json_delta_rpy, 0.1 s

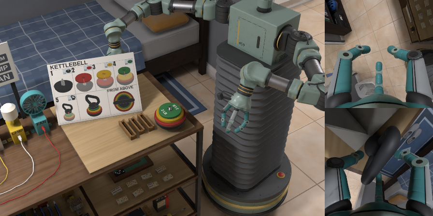R 510 -528 940, -1 0 -100, -15 -99 0, 77, tips 0 -47 146, 40 23 146, -40 23 146. L 509 259 1061, 50 5 -87, -4 -100 -8, 47, tips 0 31 147, 27 -16 147, -27 -15 146. Base. Camera 1456 1032 2202, -47 -60 -65, -76 65 -4

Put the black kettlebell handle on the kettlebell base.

{"right": {"grip": 0.48, "thumb": {"thumb_x": 0.0, "thumb_y": 1.0, "thumb_z": 0.0}}}
